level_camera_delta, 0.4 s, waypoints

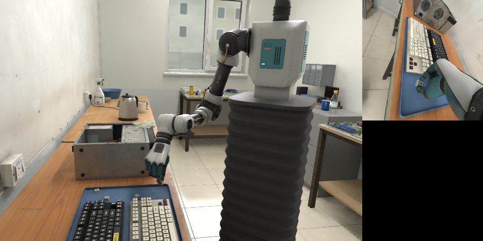R -63 460 937, 0 100 0, -30 0 -95, 3, tips 15 34 124, 16 59 126, 7 44 67, -9 40 59, -21 40 54. Base. Camera 529, 1 24 97, 100 -3 0

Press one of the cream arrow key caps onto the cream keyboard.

R520500424500451499497t502518493i503482493m500500496r500501497l500501497 B500500500
